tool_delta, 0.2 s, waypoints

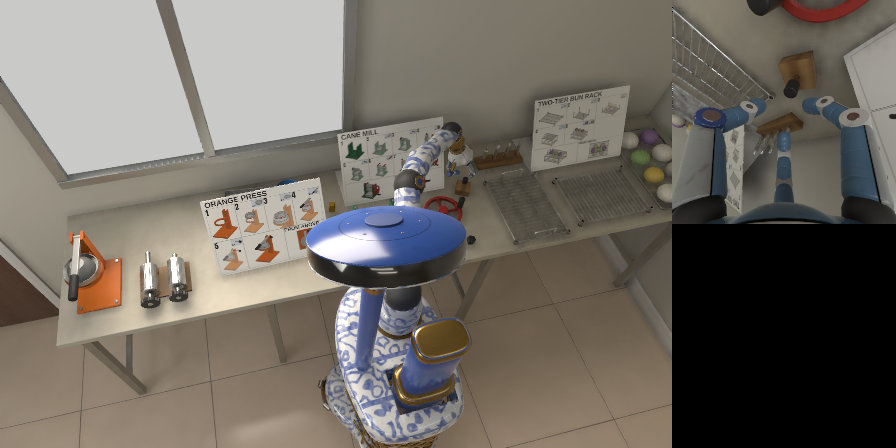R 512 1489 1278, 42 90 9, -45 12 88, 48, tips 0 -32 147, 28 16 147, -28 16 147. Base. Camera 1621, 0 83 57, 100 0 0

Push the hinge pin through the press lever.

R502501524499499500501t500500500i500500500m500500500 B500500500
